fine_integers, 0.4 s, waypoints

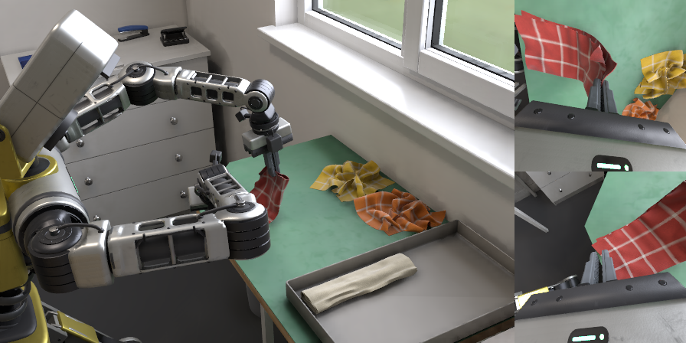R 424 103 57, 16 64 -75, 97 -24 0, 8. L 592 91 118, 14 1 -99, 99 4 14, 3. Base. Camera 20 -1078 875, 35 79 -50, 90 -44 -5
42427,10300,5664,-20445,-15919,-7684,830,59202,9129,11817,21057,21917,1590,274,0,0,0

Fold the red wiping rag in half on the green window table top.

43630,14443,4026,-20126,-17222,-6669,915,59200,9151,11884,20967,21857,1622,0,63,1,0
